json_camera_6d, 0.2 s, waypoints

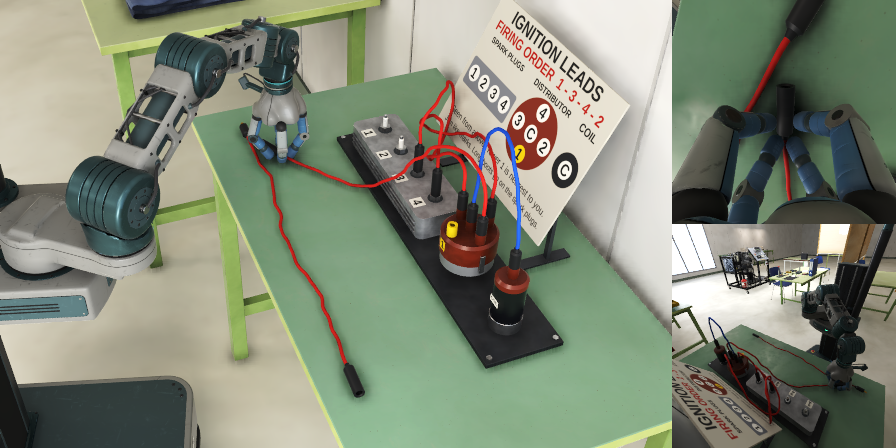R -117 -157 1988, 0 75 66, 99 -8 9, 23, tips 0 -25 158, 27 0 157, 0 17 160, -13 0 160. Base. Camera 1204, 0 -76 -65
{"arm": {"position": [-0.117, -0.157, 1.988], "rotation": [-0.115, -0.652, 0.749, 0.993, -0.075, 0.087], "gripper": 0.023, "thumb": [0.000, -0.025, 0.158], "index": [0.027, 0.000, 0.157], "middle": [0.000, 0.017, 0.160], "ring": [-0.013, 0.000, 0.160]}, "base": [0.000, 0.000, 0.000]}

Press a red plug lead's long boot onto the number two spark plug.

{"arm": {"position": [-0.117, -0.156, 1.989], "rotation": [-0.116, -0.652, 0.750, 0.993, -0.074, 0.089], "gripper": 0.008, "thumb": [0.000, -0.022, 0.157], "index": [0.024, 0.000, 0.156], "middle": [0.000, 0.009, 0.156], "ring": [-0.003, 0.000, 0.156]}, "base": [0.000, 0.000, 0.000]}
